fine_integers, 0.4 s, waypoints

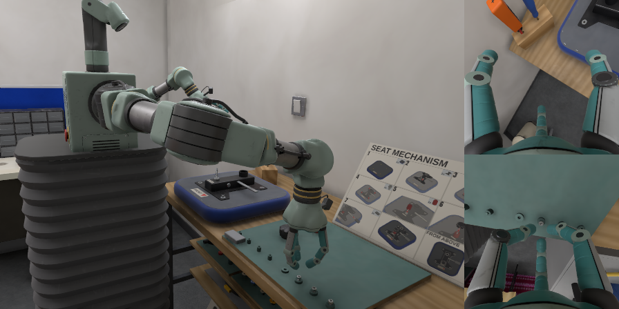R 370 -545 70, 0 1 -100, -26 -97 -1, 22, tips 0 -19 147, 16 9 146, -16 9 147. L 535 304 266, 50 -30 -81, -50 -86 1, 142, tips 0 82 147, 71 -41 147, -71 -41 147. Base. Camera -96 -1061 479, 46 85 -24, 88 -47 3
36974,-54483,6979,-31090,4037,18,2156,0,-1922,14667,1624,921,14616,-1619,887,14657,53517,30415,26643,27373,-7360,8834,14210,0,8200,14657,7110,-4104,14653,-7109,-4103,14653,0,0,0

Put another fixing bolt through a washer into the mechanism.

36968,-54421,3033,-31149,4062,-30,2186,0,-1920,14672,1650,952,14620,-1646,911,14670,53544,30394,26639,27356,-7350,8828,14210,0,8202,14656,7111,-4104,14652,-7111,-4104,14652,1,-9,-3
